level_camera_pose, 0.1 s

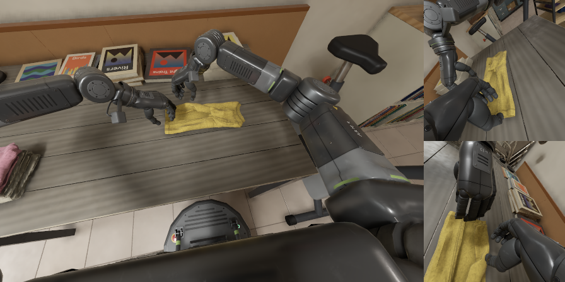R -97 424 429, 4 100 -1, -96 5 26, 34, tips 15 22 124, 21 72 125, 4 71 125, -13 72 121, -28 73 109. L -169 430 318, 4 100 2, -88 4 -48, 34, tips 15 -22 124, 21 -71 125, 4 -72 126, -13 -71 122, -27 -73 109. Base. Head -9 52. Camera 1244, 1 88 47, 100 -2 0
R476606357504600499404505526034t500500500i500500500m500500500r500500500l500500500 L458608330504600502412504452034t500500500i500500500m500500500r500500500l500500500 B500500500 E500500

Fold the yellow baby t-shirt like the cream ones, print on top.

R468608355505600500401505510034 L458609329505600502407505463034
